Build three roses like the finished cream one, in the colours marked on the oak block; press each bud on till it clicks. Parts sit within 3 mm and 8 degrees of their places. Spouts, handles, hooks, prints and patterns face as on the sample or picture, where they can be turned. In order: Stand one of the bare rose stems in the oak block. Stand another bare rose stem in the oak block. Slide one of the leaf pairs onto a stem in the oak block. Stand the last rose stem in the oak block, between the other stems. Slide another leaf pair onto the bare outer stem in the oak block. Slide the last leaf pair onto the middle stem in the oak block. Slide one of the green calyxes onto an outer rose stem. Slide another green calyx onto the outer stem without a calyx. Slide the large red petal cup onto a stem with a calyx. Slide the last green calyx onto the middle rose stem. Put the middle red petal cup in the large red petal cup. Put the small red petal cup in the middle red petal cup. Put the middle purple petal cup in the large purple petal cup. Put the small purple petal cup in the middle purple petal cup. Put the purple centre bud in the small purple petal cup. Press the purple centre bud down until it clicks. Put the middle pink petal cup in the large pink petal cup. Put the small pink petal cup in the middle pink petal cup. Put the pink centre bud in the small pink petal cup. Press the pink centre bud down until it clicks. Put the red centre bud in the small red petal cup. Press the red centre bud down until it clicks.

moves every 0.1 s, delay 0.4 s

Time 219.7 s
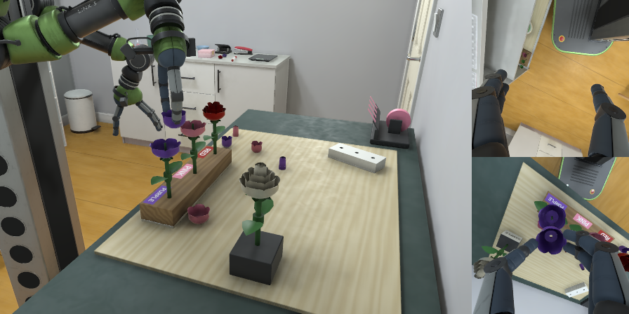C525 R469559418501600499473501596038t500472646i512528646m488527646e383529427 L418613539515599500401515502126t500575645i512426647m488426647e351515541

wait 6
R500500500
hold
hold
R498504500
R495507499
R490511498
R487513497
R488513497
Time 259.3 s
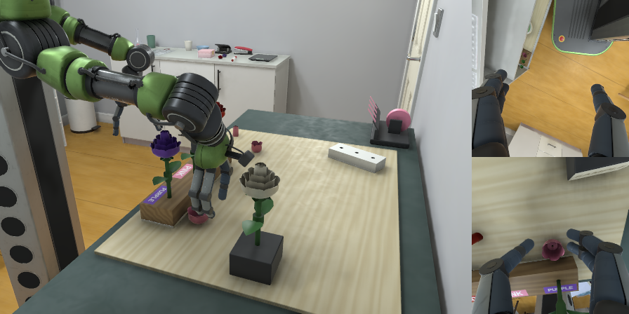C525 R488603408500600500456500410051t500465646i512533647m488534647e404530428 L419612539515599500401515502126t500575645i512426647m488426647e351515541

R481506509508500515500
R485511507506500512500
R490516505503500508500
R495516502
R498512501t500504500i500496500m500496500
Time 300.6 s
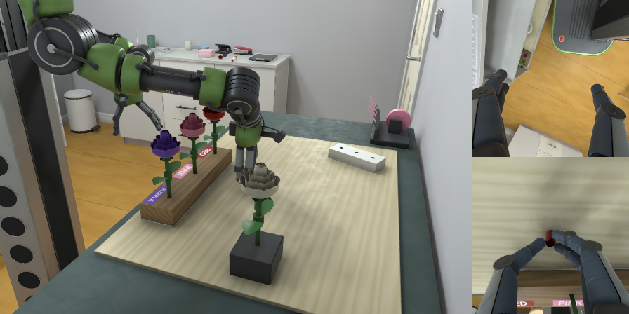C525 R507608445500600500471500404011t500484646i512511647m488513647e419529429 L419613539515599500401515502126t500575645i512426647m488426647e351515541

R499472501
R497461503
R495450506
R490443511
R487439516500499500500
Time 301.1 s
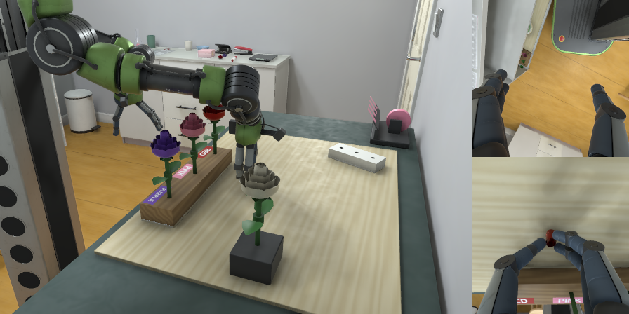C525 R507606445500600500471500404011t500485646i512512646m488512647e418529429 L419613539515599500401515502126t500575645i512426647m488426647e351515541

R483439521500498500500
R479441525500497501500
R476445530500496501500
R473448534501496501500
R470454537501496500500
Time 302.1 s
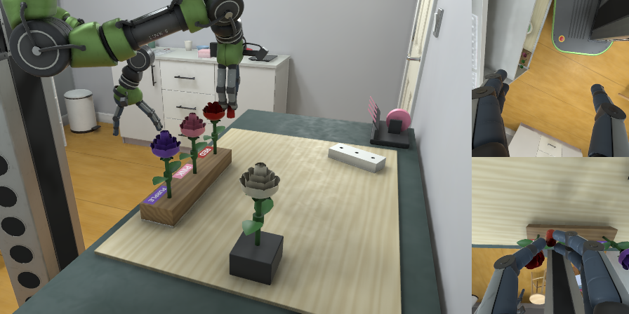C525 R495564461500600500476500403011t500485646i512512646m488512647e409530430 L419613539515599500401515502126t500575645i512426647m488426647e351515541

R491507510
R496506503501499500500
hold
hold
hold
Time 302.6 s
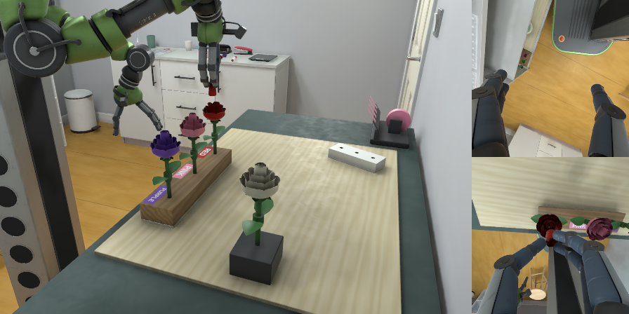C525 R485557475500600500480500402011t500485646i512512646m488512647e405530430 L419613539515599500401515502126t500575645i512426647m488426647e351515541

R500500500
hold
hold
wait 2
R500503499
R502507499
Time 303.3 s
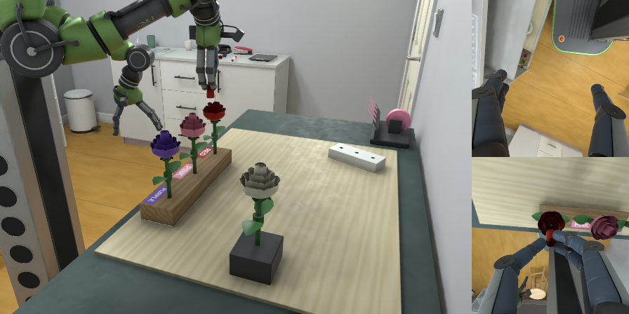C525 R484558475500600500481500402011t500485646i512512646m488512647e404530430 L419613539515599500401515502126t500575645i512426647m488426647e351515541

R505511498
R507514498
R506514498
R503512499
R500510499
R499508499
R499507499
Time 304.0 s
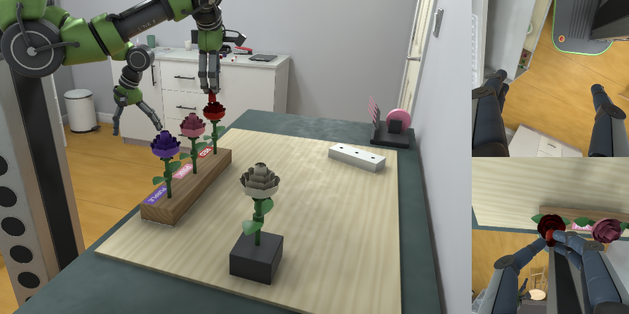C525 R485561475500600500481500402011t500485646i512512646m488512647e404530430 L419613539515599500401515502126t500575645i512426647m488426647e351515541

R499507500
hold
hold
hold
hold
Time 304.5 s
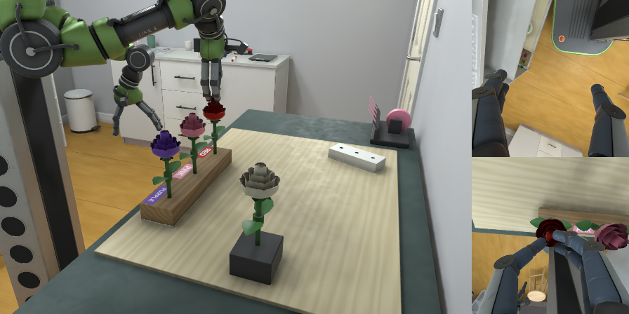C525 R486566475500600500481500402011t500485646i512512646m488512647e404530430 L419613539515599500401515502126t500575645i512426647m488426647e351515541

hold
R500501499t500502499i500499500m500498499
R500502499t500500501i500499500m500499500
Rt500498500i500502500m500502500
R499500500t500497500i500503500m500503500
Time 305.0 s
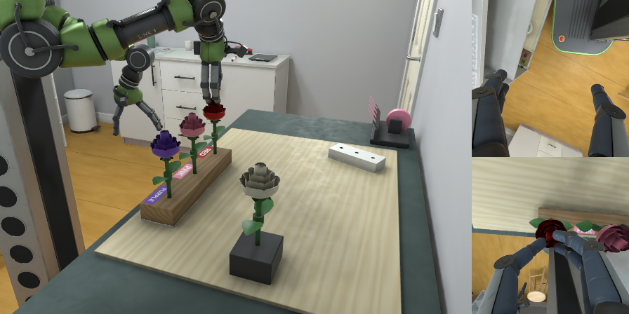C525 R486567475500600500481500402011t500485646i512512646m488512647e403530430 L419613539515599500401515502126t500575645i512426647m488426647e351515541

R499497500t500496499i500505500m500505500
R500494501
R500493500i500503500m500503500
Rt500505500i500495500m500494500
Rt500505500i500495500m500494500
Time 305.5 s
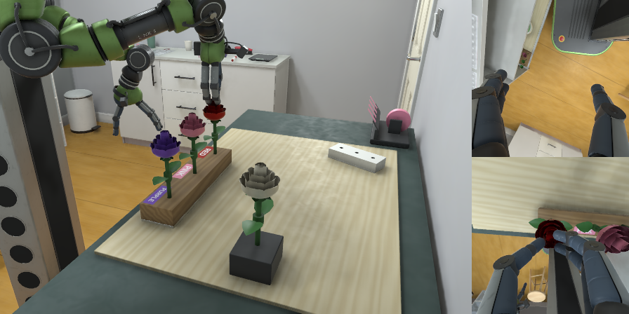C525 R486567475500600500481500402014t500483646i512514647m488514647e403530429 L419613539515599500401515502126t500575645i512426647m488426647e351515541

R499500500t500505500i500495500m500494500
Rt500505500i500496500m500496499
Rt500503499i500497499
Rt500507497i500494497m500494497
Rt500510495i500492496m500491496
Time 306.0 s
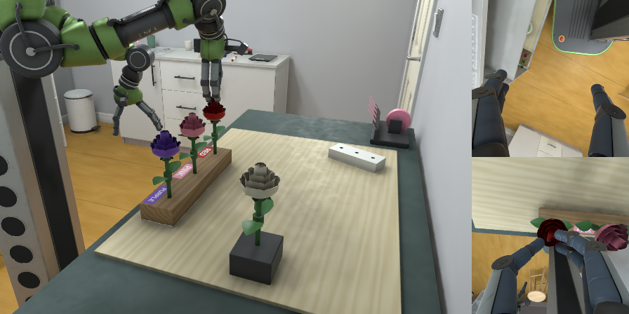C525 R486566475500600500481500402013t500483645i512514647m488514647e404530430 L419613539515599500401515502126t500575645i512426647m488426647e351515541

hold
Rt500510496i500492497
hold
Rm500491497
R500501499t500505499i500496499m500496499
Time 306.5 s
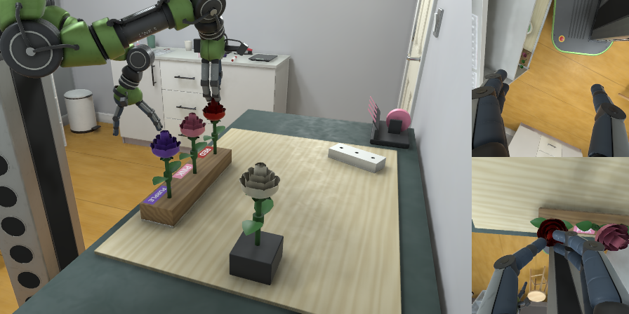C525 R486566475500600500481500402009t500485645i512512646m488511647e404530430 L419613539515599500401515502126t500575645i512426647m488426647e351515541

R499505499t500499500i500499500m500499500
R499506497t500499500i500501500m500501500
R498505495t500498500i500503500m500503500
R499500495t500497500i500504500m500504500
R499495496t500493500i500508500m500509500
R500493500t500495500m500509500
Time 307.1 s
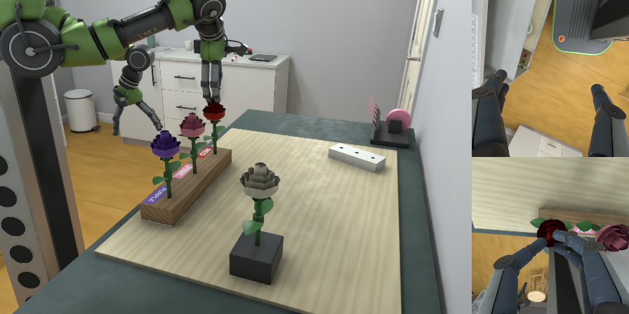C525 R486567475500600500481500402011t500484645i512513647m488512647e404530430 L419613539515599500401515502126t500575645i512426647m488426647e351515541

R500494504m500505500
R500497506t500504500i500495500m500495500
Ri500495500m500494500
R500500502t500504500i500495500m500494500
Rt500504500i500495500m500494500
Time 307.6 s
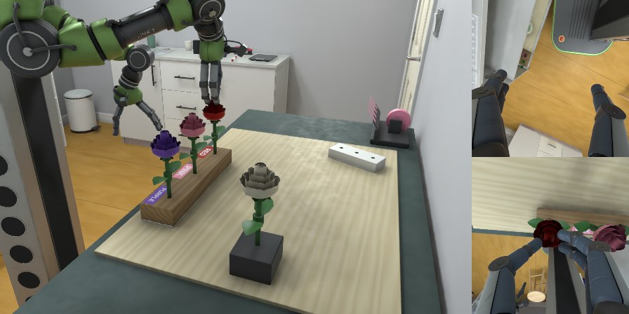C525 R486566474500600501481501402025t500478645i512520647m488521647e403530429 L419613539515599500401515502126t500575645i512426647m488426647e351515541

Rt500504500i500495500m500494500
Rt500504501i500495500
Rt500504501i500496500
Rt500502499i500498499m500497499
Rt500505497i500496498m500495498
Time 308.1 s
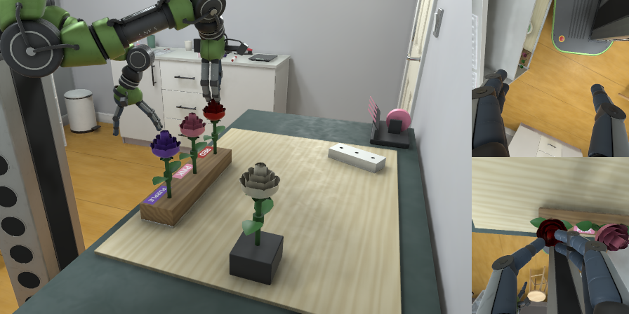C525 R486566475500600500481500402013t500484645i512514647m488513647e404530430 L419613539515599500401515502126t500575645i512426647m488426647e351515541

Rt500504497
Rt500505498i500495498m500495498
R499503499i500496499m500496499
R499505499t500504499i500496499m500496499
R499507499t500505499i500495499m500495499
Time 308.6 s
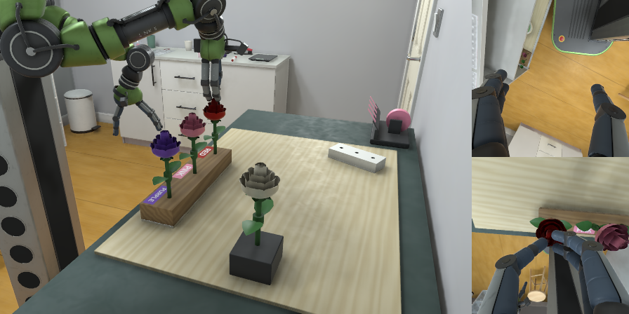C525 R486566475500600500481500402004t500488644i512510646m488508646e404530430 L419613539515599500401515502126t500575645i512426647m488426647e351515541

R500508500t500506498i500495498m500495498
Rt500506498i500494498m500494498
hold
Ri500495498m500495498
hold
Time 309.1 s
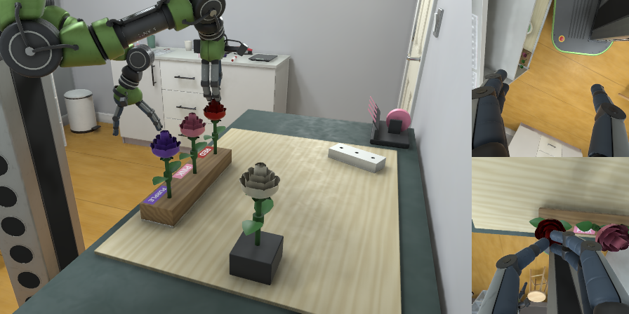C525 R486566475501600501481501402001t500490644i512508646m488507646e404530430 L418612539515599500401515502126t500575645i512426647m488426647e351515541

Rt500505498
hold
hold
R499505499t500506498i500494498m500494498
R499502499t500507498i500493498
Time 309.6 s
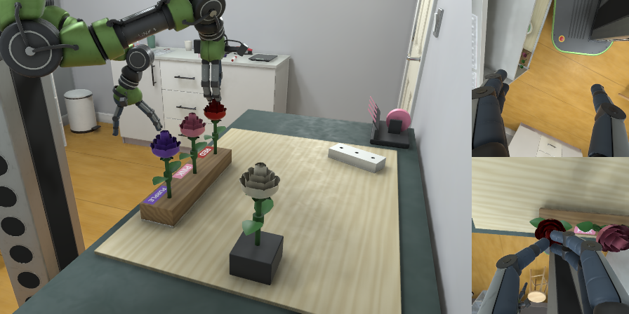C525 R486566475501600501481501402001t500490644i512509646m488507646e404530430 L418613539515599500401515502126t500575645i512426647m488426647e351515541

R499499499m500493497
R499496499
R499494499t500505498i500495498m500496498
R499492499t500498500i500503499m500504499
R499491500t500491501i500510500m500512501
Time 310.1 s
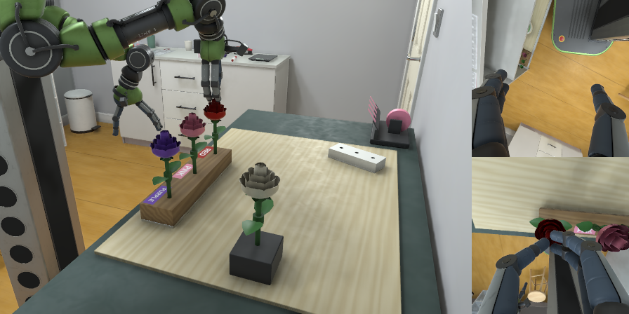C525 R486566475501600501481501402000t500490644i512508646m488507646e404530430 L418613539515599500401515502126t500575645i512426647m488426647e351515541

R500491500t500488502i500512501m500514501
R500492500
R500494500
Ri500502500
R499498500
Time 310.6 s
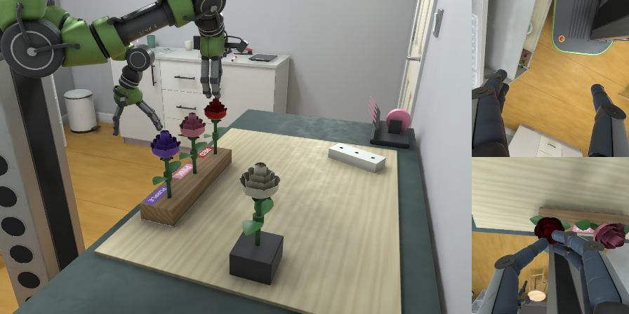C525 R486564475500600500481500402011t500485645i512513646m488513646e404530430 L419612539515599500401515502126t500575645i512426647m488426647e351515541

hold
hold
hold
hold
Rt500501500i500499500m500499500
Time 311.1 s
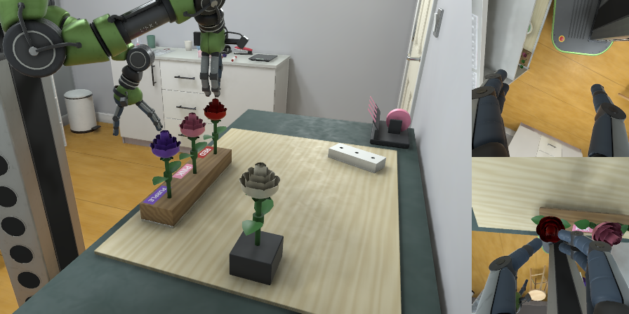C525 R486562475500600500481500402025t500478646i512520647m488520646e405530430 L419612539515599500401515502126t500575645i512426647m488426647e351515541

R500503499
R500507500
R500511500
R500513500
R501513500
R501512500
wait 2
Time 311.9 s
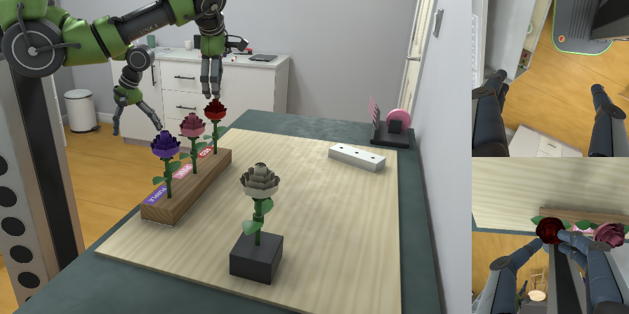C525 R486564475500600500481500402023t500479646i512519647m488520646e405530430 L419612539515599500401515502126t500575645i512426647m488426647e351515541

hold
Rt500505500i500496500m500496500
Ri500495500m500495500
Rt500506500i500495500
Rt500505500i500495500m500495500
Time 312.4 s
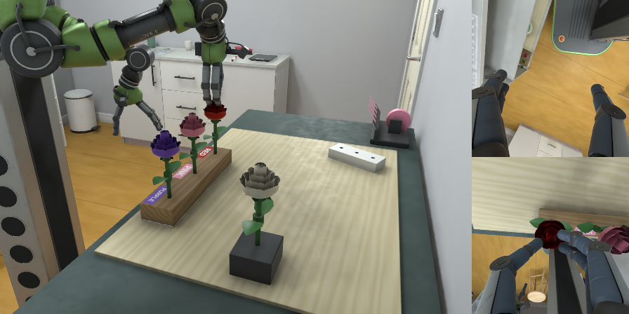C525 R487568475500600500481500402023t500479646i512519647m488520646e404530430 L419612539515599500401515502126t500575645i512426647m488426647e351515541

Rt500501500i500499500m500499500
Rt500504498i500497499m500497499
Rt500505497i500496498
Rt500505498
hold
